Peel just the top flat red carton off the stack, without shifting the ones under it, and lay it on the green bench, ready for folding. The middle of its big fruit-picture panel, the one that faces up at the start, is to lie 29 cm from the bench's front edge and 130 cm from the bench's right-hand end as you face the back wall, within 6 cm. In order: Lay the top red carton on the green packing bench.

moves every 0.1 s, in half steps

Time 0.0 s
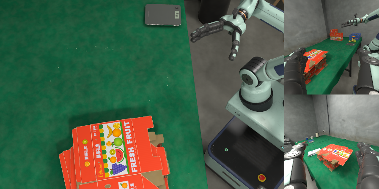C560 R572778466435507425426514565152t500408677i515590678m485590678e674770450 L620801340435508576576507564152t500592677i515409678m485409678e717772356

hold
R492506499497500497500t500504500i500497500m500497500
R479518497496498493500t500507500i500493500m500493500
R460536492494498484500t500510500i500490500m500490500
R439550489491498476500t500510500i500490500m500490500
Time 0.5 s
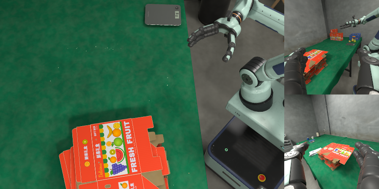C560 R566783464436510423426522564142t500417677i515581679m485581679e670768451 L621801340435508576576507564152t500592677i515409678m485409678e717772356

R426562486488498471500t500509500i500490500m500490500
R420568486487498466500t500507500i500489500m500489500e410478508
R418570486489500465500t500506499i500490499m500490499
R416572484489502465500t500506499i500490499m500490499
R416572484489502465500t500506500i500490500m500490500
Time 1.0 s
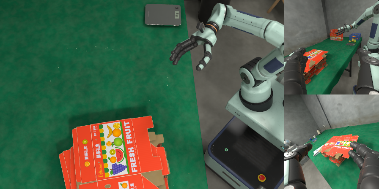C560 R545801460442520421436549559115t500428676i515565678m485565678e648762454 L621801340435508576576507565152t500592677i515409678m485409678e717772356

R418572486489502465500t500507500i500489500m500489500e418488527
R418570486490504466500t500508500i500488500m500488500e436484551
R418570486490504466500t500509500i500488500m500488500e449482576
R418570486493506467500t500509500i500488500m500488500e452486592
R418572486493506467500t500509500i500488500m500488500e443494587
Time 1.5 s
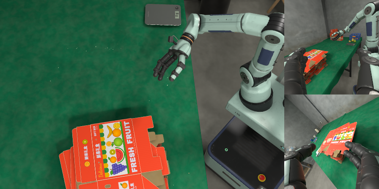C560 R524820455449530419455571554086t500440677i515548678m485548678e630758471 L620801340435508576576507565152t500592677i515409678m485409678e717772356

R419570484493508467500t500509500i500488500m500488500e431502573
R419570484495508465500t500509500i500488500m500488500
R429562487496508470500t500509500i500488500m500488500
R445550491499508477500t500510500i500495500m500495500
R457540492500508482500t500511500i500495500m500495500
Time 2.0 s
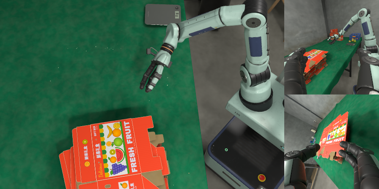C560 R507836452454538420478582552057t500454677i515534678m485534678e613760492 L620801340435508576576507565152t500592677i515409678m485409678e717772356

R461536491499506483500t500511500
R462534492499506483500t500507500i500499500m500499500
R465530495498506486500t500505499i500495499m500495499
R469528494500506487500t500501500i500499500m500499500
R471528493500504487500t500504500
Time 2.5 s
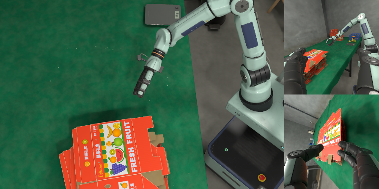C560 R498844449457543420491586551044t500464676i515530678m485530678e604768518 L621801340435508576576507564152t500592677i515409678m485409678e717772356

R470528492500504487500t500505499i500498499m500498499
R465536490498506486500t500501500i500501500m500501500e454546551
R457548486499508480500t500501500e440558550
R449560486498508476500e430568541
R449564480498508476500e429562518
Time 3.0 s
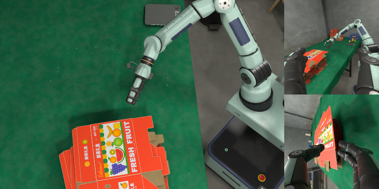C560 R487857446461548422509587549042t500467676i515531678m485531678e590783532 L620801340435508576576507565152t500592677i515409678m485409678e717772356

R456564479498510476500e435546497
R471552480499508480500e453528487
R484538487501506486500e470518486
R494520492502504493500
hold
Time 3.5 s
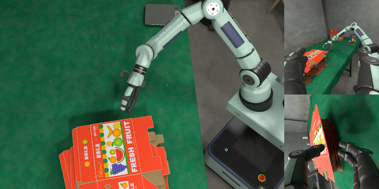C560 R482867442464553423522585548041t500467676i515531678m485531678e578791531 L620801340435508576576507565152t500592677i515409678m485409678e717772356

hold
hold
R493504485496500501500
R486506468493500504500
R476510450490500506500
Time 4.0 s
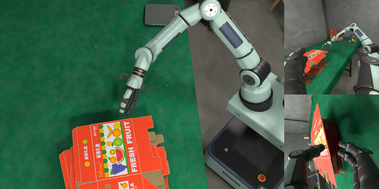C560 R480868437463550421521587545041t500467676i515531678m485531678e576794531 L620801340435508576576507564152t500592677i515409678m485409678e717772356

R471510441488500507500t500501500i500499500m500499500
R470510436487500506500t500505500i500496500m500496500
R470506439488502505500t500508500i500492500m500492500
R472504442491502505500t500510500i500489500m500489500
R476502450493500504500t500504500i500496500m500496500
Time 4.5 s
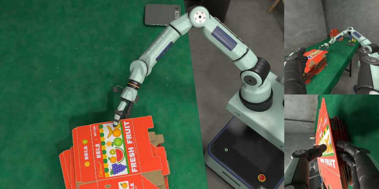C560 R472870422461540417517591537024t500476676i515523678m485523678e565806530 L621801340435508576576507565152t500592677i515409678m485409678e717772356

R480504457495500504500t500504500i500496500m500496500
R483502467495500504500t500504500i500496500m500496500
R490500482
Rt500504500i500496500m500496500
Rt500504500i500496500m500496500
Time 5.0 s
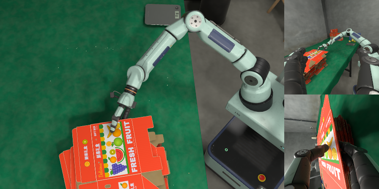C560 R469870416461538416516593534015t500481676i515518678m485518678e560811527 L620801340435508576576507564152t500592677i515409678m485409678e717772356

Rt500504500i500496500m500496500
Rt500504500i500496500m500496500
Rt500504500i500496500m500496500
R502492499496500501500t500504500i500496500m500496500
R502482499493500504500t500504500i500495500m500495500
